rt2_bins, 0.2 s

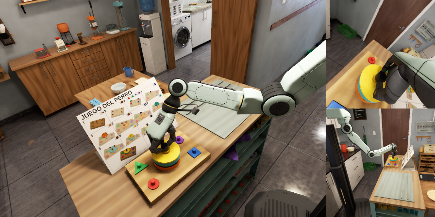R 672 240 1008, 0 0 -100, 43 90 0, 14, tips 22 32 128, 23 79 130, 8 52 85, -13 49 76. Base. Camera 388 665 1590, 42 -69 -59, -89 -43 -13

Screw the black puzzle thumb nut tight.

0 127 128 128 128 128 77 254 129 130 128 129 127 128 128 128 126 128 128 127 128 128 128
